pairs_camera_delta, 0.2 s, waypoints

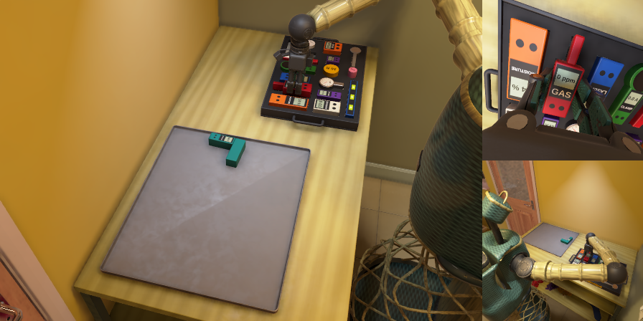R 196 -273 1656, 0 68 73, 25 -71 66, 46. Base. Camera 1899, 0 -68 -73

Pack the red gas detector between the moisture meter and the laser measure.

position x=+0 y=+3 z=+3 grip=-6 | base forward=+0 left=+0 turn_left=+0.0
